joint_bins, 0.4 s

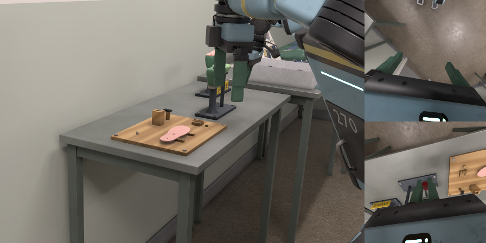R joints 87 142 -80 114 107 -59 10, 146 -672 134, 17 -12 -98, 61 80 0, 14. L joints 144 21 -86 100 -64 98 -98, 430 46 282, 0 0 -100, 0 100 0, 110. Torso joints 377. Base. Camera 693 882 478, -20 -93 -29, -98 19 5

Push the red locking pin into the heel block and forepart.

129 122 131 102 137 117 108 0 128 128 128 129 128 128 128 255 128 128 128 128
